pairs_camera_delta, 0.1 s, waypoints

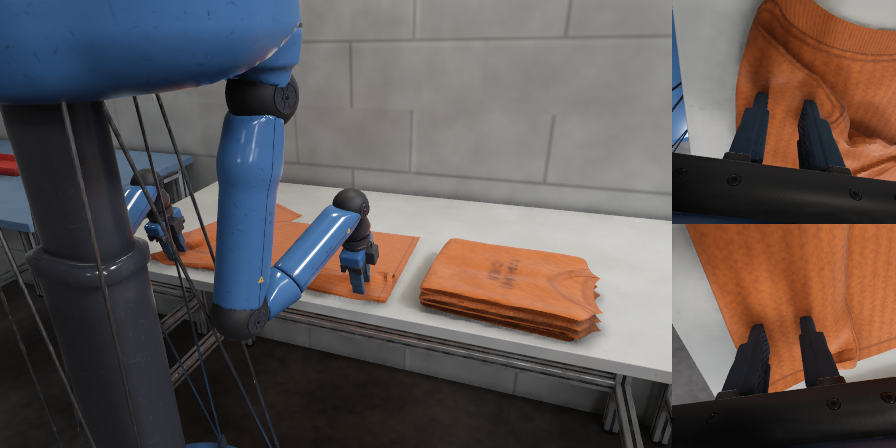R 60 138 1131, 13 79 60, 35 -61 71, 30. L -434 77 1314, 13 79 60, 35 -61 72, 29. Base. Camera 599, -3 -92 -40

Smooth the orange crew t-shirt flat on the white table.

R: position x=-1 y=+3 z=-1 rotation rx=+0.0 ry=+0.1 rz=-0.1 grip=+1 | L: position x=-1 y=+3 z=-1 rotation rx=-0.2 ry=+0.0 rz=+0.0 grip=+1 | base forward=+0 left=+0 turn_left=+0.0
